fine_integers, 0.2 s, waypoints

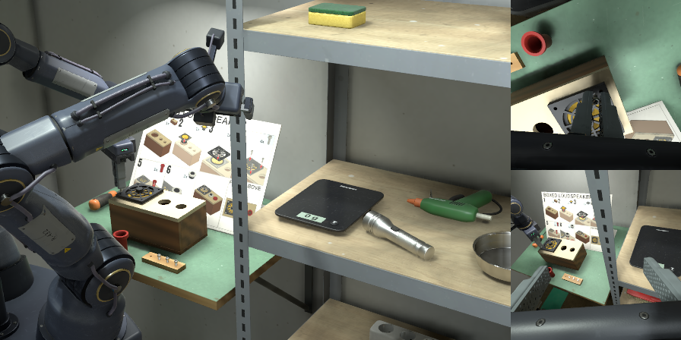R 298 -283 480, 72 48 -50, 51 -86 -9, 110. L 481 211 145, 0 0 -100, 35 94 0, 8. Base. Camera -610 -1095 876, 72 57 -39, 62 -79 -2
29819,-28265,48021,-23849,-5883,-13384,11000,48076,21052,14504,-5610,-30903,-21,758,0,0,0

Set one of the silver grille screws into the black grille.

29758,-28305,48025,-23845,-5886,-13394,11000,48381,21703,14346,-4797,-31031,-22,11,41,-12,-5
